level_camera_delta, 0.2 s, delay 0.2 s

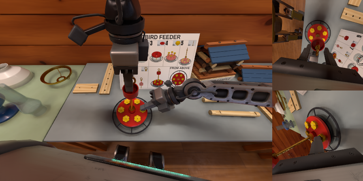R 33 372 195, -76 65 0, 65 76 2, 0. L -19 196 193, 0 100 0, 0 0 100, 45. Base. Head 10 52. Camera 445, 0 78 62, 100 0 0

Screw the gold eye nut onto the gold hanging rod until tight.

R502508499499500498500 L500500501500500500465 E500499
